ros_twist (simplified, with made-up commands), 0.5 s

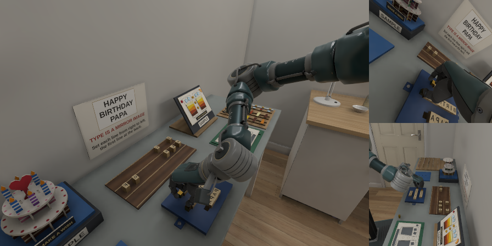R 438 -58 846, 7 0 -100, 95 -29 7, 14, tips 17 27 124, 15 68 126, 7 43 74, -10 40 66, -21 39 60. Base. Camera 344 264 1284, 24 -84 -49, -96 -28 1

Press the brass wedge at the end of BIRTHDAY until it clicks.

twist: {linear: {x: -0.003, y: -0.004, z: -0.010}, angular: {x: 0.00, y: 0.00, z: 0.00}}
gripper: {position: 0.017}
thumb: {thumb_x: -0.008, thumb_y: -0.006, thumb_z: 0.003}
index: {index_x: 0.000, index_y: 0.000, index_z: 0.000}
middle: {middle_x: 0.000, middle_y: 0.000, middle_z: 0.000}
ring: {ring_x: 0.000, ring_y: 0.000, ring_z: 0.000}
little: {little_x: 0.000, little_y: 0.000, little_z: 0.000}
cmd_vel: {linear: {x: 0.000, y: 0.000}, angular: {z: 0.000}}
